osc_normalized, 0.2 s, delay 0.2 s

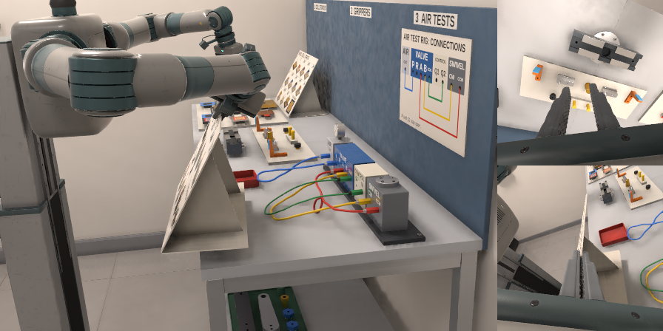R 436 -164 1163, -28 83 -49, 87 -1 -50, 3. L 498 493 1109, 20 12 -97, -51 86 0, 34. Base. Camera 472 -1467 1450, 2 95 -31, 100 -4 -6

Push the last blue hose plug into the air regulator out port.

[0.000, 0.000, 0.000, 0.000, 0.000, 0.000, 1.00, 0.000, 0.000, 0.000, 0.000, 0.000, 0.000, 0.47, 0.011, -0.022, 0.030]
